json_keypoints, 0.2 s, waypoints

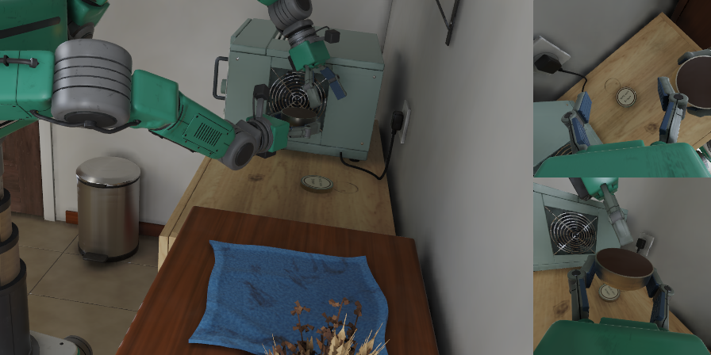R 574 280 188, 39 92 -1, 92 -39 1, 71. L 616 381 215, 56 -22 -80, -35 -94 1, 96. Camera 779 -889 592, -20 89 -41, 96 26 10
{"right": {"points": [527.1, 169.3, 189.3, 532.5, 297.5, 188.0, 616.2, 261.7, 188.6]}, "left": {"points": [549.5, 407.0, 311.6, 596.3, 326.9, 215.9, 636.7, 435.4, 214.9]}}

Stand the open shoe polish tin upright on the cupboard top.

{"right": {"points": [528.1, 169.4, 188.3, 539.7, 294.5, 188.3, 608.5, 265.9, 188.5]}, "left": {"points": [522.6, 335.2, 342.8, 567.0, 256.4, 245.0, 608.5, 364.4, 245.3]}}
